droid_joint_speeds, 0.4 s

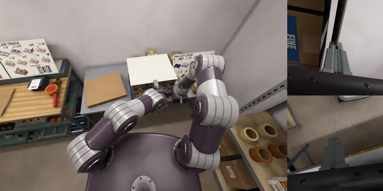R joints 8 35 40 87 -3 28 -6, 391 -242 233, -17 0 -99, 0 100 0, 0. L joints -49 70 30 61 60 -81 -107, 560 -89 311, 98 17 1, 0 -1 100, 2. Torso joints 839. Base. Head 0 58. Camera 12 -3 1001, 53 0 -85, 0 -100 0

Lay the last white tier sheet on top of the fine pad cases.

[0.00, 0.00, 0.00, 0.00, 0.00, 0.00, 0.00, 1.00, -0.02, 0.12, -0.05, -0.11, 0.01, 0.02, -0.03, 1.00, 0.000, 0.000, 0.000, 0.000, 0.00, 0.00]
